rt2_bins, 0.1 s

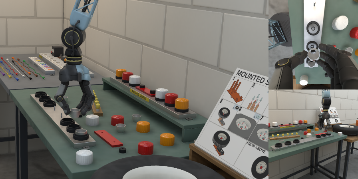R 424 -140 960, 3 -1 -100, 97 -26 3, 37, tips 0 -30 176, 30 25 178, 0 30 178, -30 25 178. Camera -478 -1518 1448, 64 73 -24, 76 -65 5

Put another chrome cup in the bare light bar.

0 128 128 125 128 128 128 219 128 131 127 128 127 127 128 127 128 128 127 127
